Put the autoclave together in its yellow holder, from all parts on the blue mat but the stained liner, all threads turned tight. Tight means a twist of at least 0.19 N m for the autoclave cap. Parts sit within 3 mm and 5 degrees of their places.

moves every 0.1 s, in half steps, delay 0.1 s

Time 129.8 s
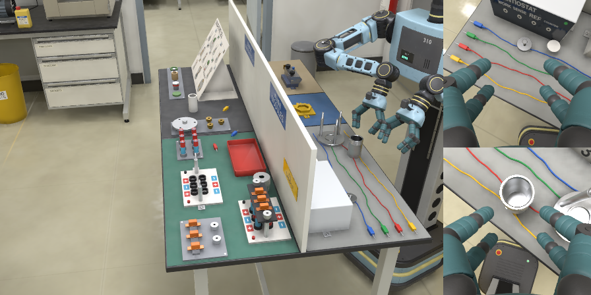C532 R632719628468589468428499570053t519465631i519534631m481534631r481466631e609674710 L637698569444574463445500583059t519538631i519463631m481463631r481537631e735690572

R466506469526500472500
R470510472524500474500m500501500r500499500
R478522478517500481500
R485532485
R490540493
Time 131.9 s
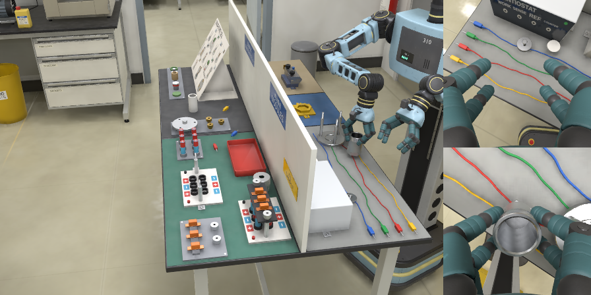C532 R624722621486598486428500569029t519478630i519523630m481524630r481475631e611672703 L637698569444574463445500583059t519538631i519463631m481463631r481537631e735690572

R492386531500506500500
R485380547500510500500
R480378559500512500500
R477378565500514500500e473422542
R475384572500516500500e472408554
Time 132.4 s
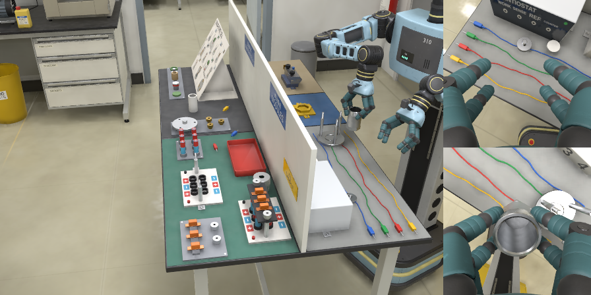C532 R621700629486598487432500573029t519478630i519523630m481524630r481476631e607664707 L637698569444574463445500583059t519538631i519463631m481463631r481537631e735690572

R472392582500518500500e477402569
R467410598502520498500e482414589
R462430612502522498500e489430601
R457456621502526498500e494460612
R455476627502528498500
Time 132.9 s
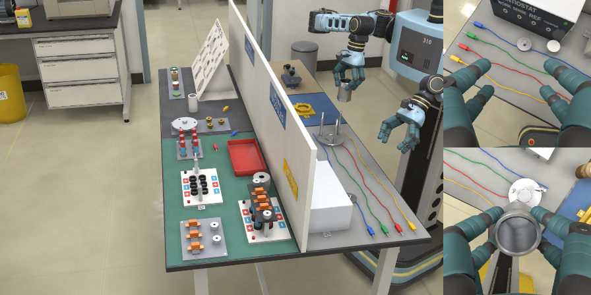C532 R614681648485598489443500582029t519478630i519523630m481524630r481476631e602646723 L637698569444574463445500583059t519538631i519463631m481463631r481537631e735690572

R455488629502528498500
R454494631502528498500
R455498629502528500500
R457502629502528500500
R457518625502528498500
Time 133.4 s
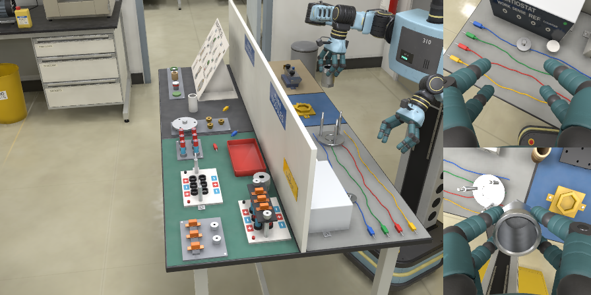C532 R603679676483598492462501592029t519478630i519523630m481524630r481476631e604646751 L637698569444574463445500583059t519538631i519463631m481463631r481537631e735690572

R459538619502526498500
R462562608502524498500
R469584594502520500500
R474600578502516500500
R479610567502514500500
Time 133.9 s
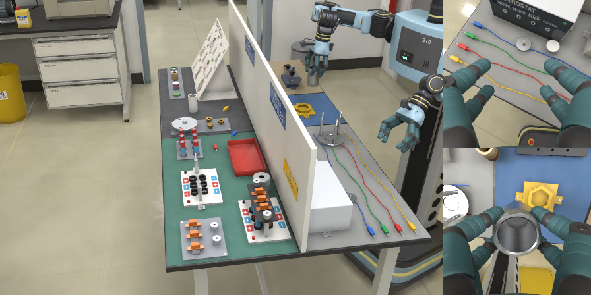C532 R594692700484599496479501598029t519478630i519523630m481524630r481476631e616651774 L637698570444574463445500583059t519538631i519463631m481463631r481537631e735690572

R482612559502514500500
R484608553502512500500
R489586543500510500500
R492564533
R497534520500504502500
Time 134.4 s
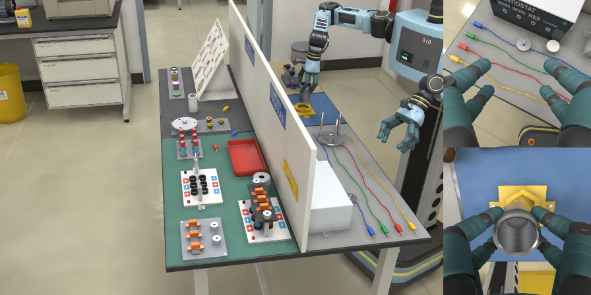C532 R590715711484599498488500599029t519478630i519523630m481524630r481476631e625655784 L637698570444574463445500583059t519538631i519463631m481463631r481537631e734690572

hold
hold
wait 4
R504494498
Rt499512497i501478492m501476491r501524490
hold
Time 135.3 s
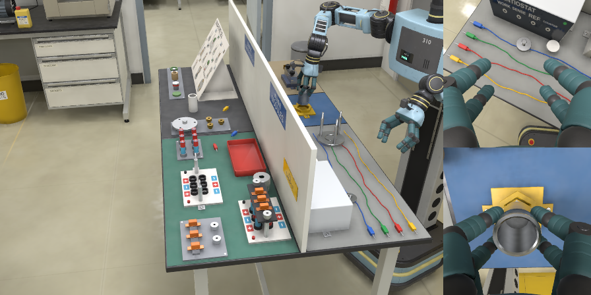C532 R589719713483599498489500599029t519478630i519523630m481524630r481476631e626655785 L637698570444574463445500583059t519538631i519463631m481463631r481537631e734690572

hold
R504510502500500498500
R504524504
R504528504
R504522502
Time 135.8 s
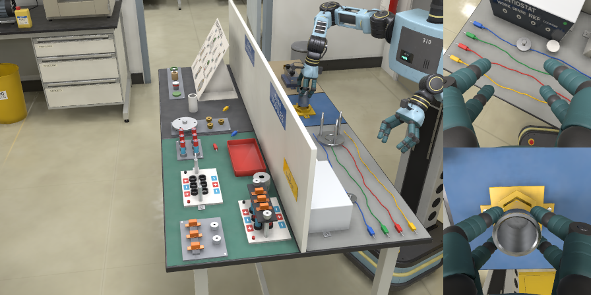C532 R589722713484599498489500599029t519477630i519523630m481524630r481475631e626656785 L637698570444574463445500583059t519538631i519463631m481463631r481537631e734690572

R504516500
R504514500
R502512500
R502512500
R504506500
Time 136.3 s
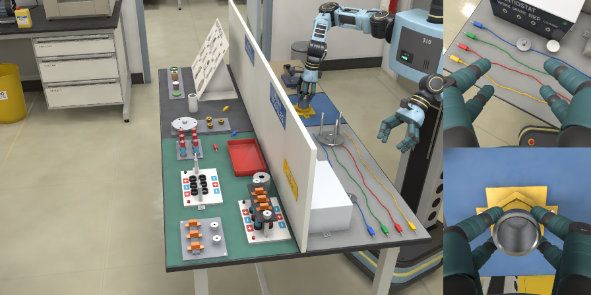C532 R589726713484599498489500599029t519477630i519523630m481524630r481475631e626657785 L637698570444574463445500583059t519538631i519463631m481463631r481537631e734690572

hold
hold
hold
R502500500500500498500t500506498i501489496m501488496r501513496
Rt500499500i500501500m500499500r500499500
Rt500498500i500502500m500502500r500498500
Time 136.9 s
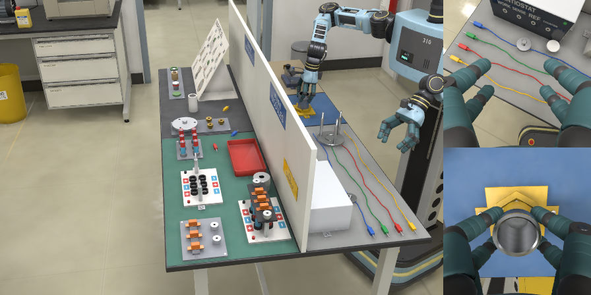C532 R590727713484599498489500599030t519477630i519523630m481524630r481475631e625657784 L637698570444574463445500583059t519538631i519463631m481463631r481537631e734690572

Rt500496500i500504500m500504500r500496500
Rt500489500i500511500m500510500r500490500
Rt500487500i500513500m500512500r500488500
R502498500t500491500i500509500m500509500r500493500
Rt500497500m500504500
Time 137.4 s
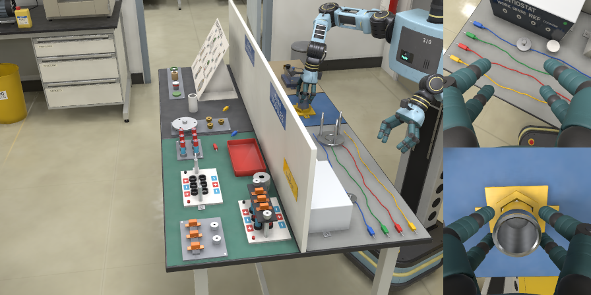C532 R590727713485599498489500599055t519464630i519535630m481536631r481464631e625657784 L637698569444574463445500583059t519538631i519463631m481463631r481537631e734690572

R502494500t500500501i500501501
R506474500
R508452501500500502500
R504432496500498506500
R497424490497496512500t500498500i500502500m500501500r500498500
